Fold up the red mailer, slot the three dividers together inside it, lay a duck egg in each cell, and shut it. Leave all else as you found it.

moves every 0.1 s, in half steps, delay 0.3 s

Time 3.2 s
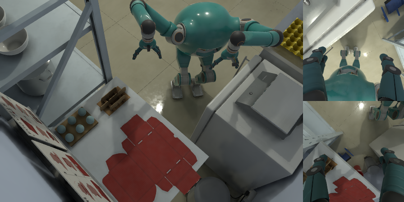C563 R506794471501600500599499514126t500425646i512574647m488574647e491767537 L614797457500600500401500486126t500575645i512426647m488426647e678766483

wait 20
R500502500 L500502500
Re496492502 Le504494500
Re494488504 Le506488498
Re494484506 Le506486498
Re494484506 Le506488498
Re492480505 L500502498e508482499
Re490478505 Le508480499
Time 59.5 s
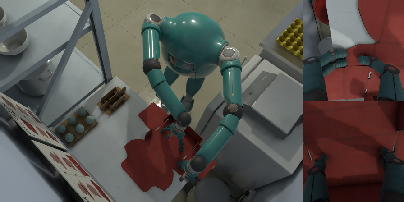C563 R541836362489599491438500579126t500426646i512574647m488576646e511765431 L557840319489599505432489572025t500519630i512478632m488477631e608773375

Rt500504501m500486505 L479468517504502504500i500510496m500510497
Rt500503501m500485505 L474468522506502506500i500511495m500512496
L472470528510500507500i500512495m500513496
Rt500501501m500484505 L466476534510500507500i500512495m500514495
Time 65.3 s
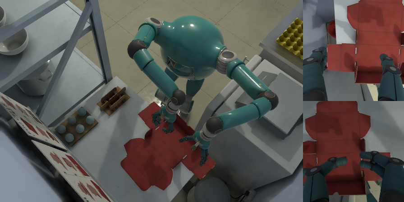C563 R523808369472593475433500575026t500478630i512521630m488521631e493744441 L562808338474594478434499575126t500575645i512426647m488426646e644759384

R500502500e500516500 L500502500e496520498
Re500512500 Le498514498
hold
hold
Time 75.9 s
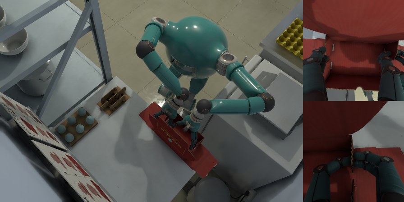C563 R523834380449572454433500574000t500491629i512506629m488506631e503756451 L553816360466589471427494568126t500574646i512426647m488427647e646769386

R504510500504498500500 L548492467549454513500
L546496467549456511500
L548498465551456509500
L548502465552456505500
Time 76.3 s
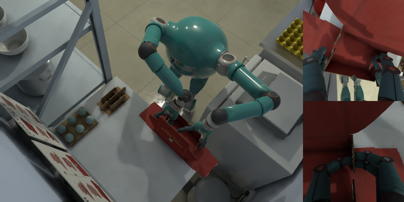C563 R523834380447573457433495574000t500491629i512507629m488506631e505757450 L563811355460591490412465532126t500575646i512426647m488426647e654770390

L546506465552456499500
L543512463552456497500
L535524462552458495500e471506482
L524536466555460492500
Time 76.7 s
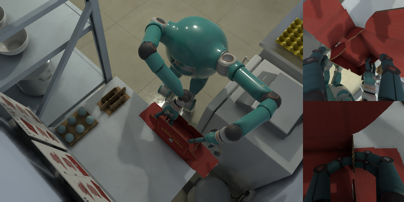C563 R523834380446572456433495574000t500491629i512507629m488506631e506757450 L573810348455588511411456486126t500575646i512426647m488426647e656772390

L506542472555460488500
L491550479551464487500
L481544491533476490500
Ri500486493m500482484 L478532499514488495500
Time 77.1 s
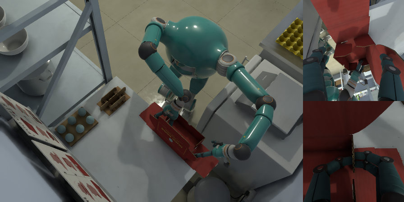C563 R523834380446572456433495574000t500492629i512507629m488506631e506757450 L580816341452582531421475444126t500575646i512426647m488426647e650774386

L486516501504496498500
hold
hold
hold
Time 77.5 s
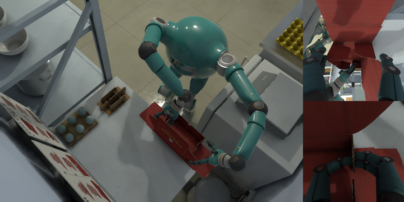C563 R523834380446572456433495574000t500492629i512507629m488506631e506757450 L576824340451577541430493429126t500575646i512426647m488426647e641779382

Lt500502499i500498499m500498499
Lt500509495i500491496m500491496
Lt500518488i500481489m500481489
Lt500522483i500476485m500476485
Lt500518485i500480486m500480486
Lt500511490
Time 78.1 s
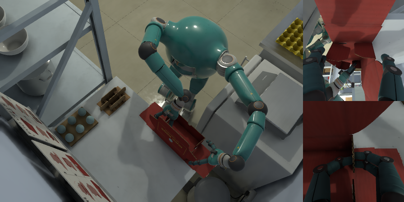C563 R523834380446572456433495574000t500492629i512507629m488506631e506757450 L576824340451577540430493429126t500580643i512421644m488421645e641779382

Lm500495495
hold
Ri500486494m500481483
Rt500515489i500487495m500482484 L493502508502498500500t500491507i500509505m500509505
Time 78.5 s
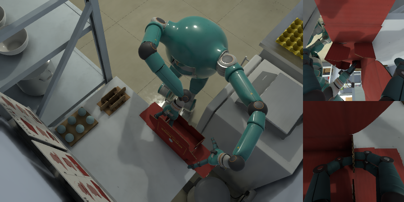C563 R523834380446572456433495574000t500492629i512507629m488506631e506757450 L576824340451577540430493429126t500601627i512399630m488399630e641779382

Rt500514491i500489496m500483485 L484502525506496502500t500488510i500513508m500513508
Rt500513491m500484485 L478508535510494507500t500488510i500512508m500513509
Rt500512492i500490496m500484486 L474522528511496511500t500490508i500511507m500512508
Rm500485486 L470532522511500511500t500489508i500513508m500513509
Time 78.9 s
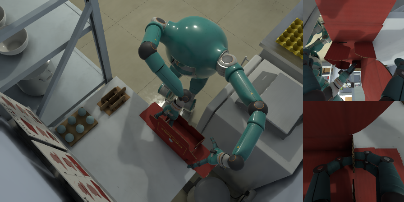C563 R523834380446572456433495574000t500491629i512507630m488506631e506757450 L575824341451577541430493428126t500598629i512403632m488403632e641779382

Rt500511493i500490497 L473530520509502509500t500489507i500513508m500507504
L477524519505502508500t500488507i500511506m500499499
Ri500491497m500485487 L483516513504502506500t500497501i500501500m500505502
L487512509t500490504i500505501m500514506
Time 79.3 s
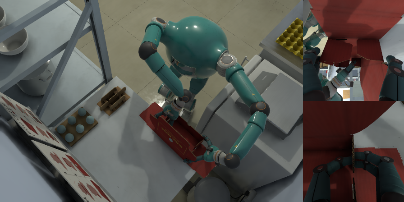C563 R523834380446572456433495574000t500491629i512507630m488506631e506757450 L570828347445570545433495426126t500586639i512418642m488416641e644781382

Ri500490496 Lt500482507i500513504m500523509
Rm500486487 L494504502t500478508i500516505m500521508
Lt500475508i500517505m500521507
L492506499i500516505
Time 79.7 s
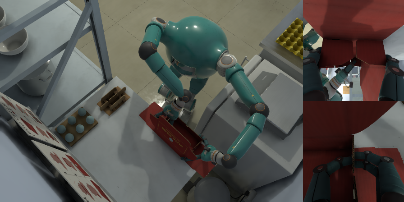C563 R523834380446572457433495574000t500491629i512507631m488506631e506757450 L567831349442567547434495425126t500581641i512424644m488421643e644784382

Lm500520507
L492506499t500477508m500519507
Lt500480507i500515505m500517506
L492506499t500484506i500511504m500514506
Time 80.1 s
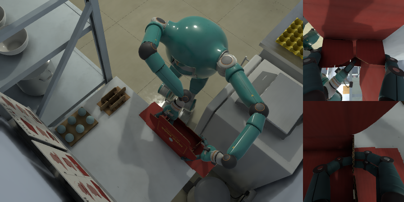C563 R523834381446572457433495574000t500491629i512507631m488506630e506757450 L567831349442567547434495425126t500579642i512426645m488423644e644784382

Lt500485506i500510504m500513506
R508506499502496498500 L492506499t500487505i500509503m500512505
R514504499500494496500 Lt500488505
R518500499498494496500 Lt500489504i500508503m500513505
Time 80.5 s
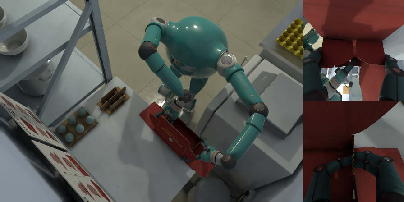C563 R523834381446572457433495574000t500491629i512507631m488506630e506757450 L567831349442567547433495426126t500580642i512425645m488422643e643784382

R516498499498494496500 Lt500481507i500514505m500518507
Rt500510493i500488494 Lt500477508i500518506m500522508
R510498499500498496500 Lt500477508i500519506
hold
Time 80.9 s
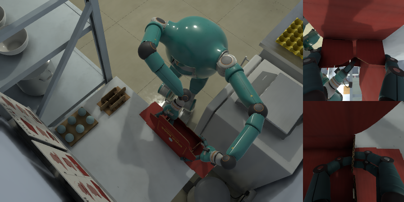C563 R524834381448572455432497573000t500491630i512508632m488506630e505756450 L567831348443567548433495426126t500580642i512425645m488421643e643784381

hold
R508498497 L488506501
R504498496 L484506499500502500500
R498498494500500498500i500488493m500487489 L476506494500504500500
R494498494500502500500 L472506494
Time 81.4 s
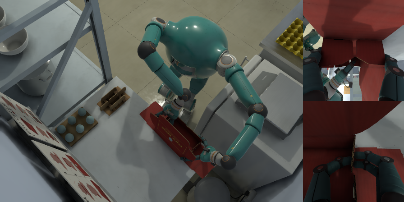C563 R524834381449573455432498573000t500491630i512508632m488506630e505756450 L567831348443567548432495427126t500580642i512425645m488422644e643784381

R496498494500502500500 L476506496500502500500
R502498496 L482506497500502500500
R506498496 L486506499
hold
